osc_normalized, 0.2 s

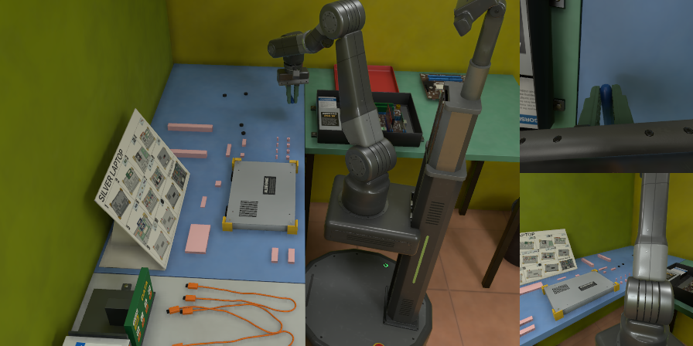R 376 -355 83, -3 7 -100, 93 38 0, 14. Base. Camera 95 1314 1151, 18 -74 -65, -97 -24 0

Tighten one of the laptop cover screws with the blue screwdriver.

[0.041, 0.124, 0.051, 0.064, 0.058, 0.525, 0.77, 0.000, 0.000, 0.000]
